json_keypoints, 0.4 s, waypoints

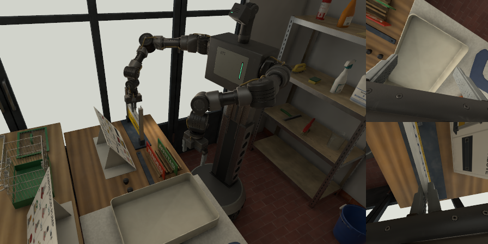R 466 -501 211, 0 0 -100, 96 -27 0, 5. L 597 208 381, 0 0 -100, 0 100 0, 110. Base. Camera 1231 735 1165, -58 -56 -59, -73 68 7
{"right": {"points": [465.9, -501.2, 331.4, 454.0, -497.7, 211.4, 478.5, -504.5, 211.4]}, "left": {"points": [596.8, 208.5, 501.5, 596.6, 273.4, 381.5, 596.7, 143.4, 381.5]}, "base": [0.0, 0.0, 0.000]}

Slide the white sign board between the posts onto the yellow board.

{"right": {"points": [466.2, -501.1, 330.5, 442.7, -494.0, 210.4, 490.4, -507.3, 210.5]}, "left": {"points": [597.2, 208.4, 501.3, 597.0, 273.3, 381.3, 597.0, 143.3, 381.4]}, "base": [-0.1, 0.0, 0.001]}
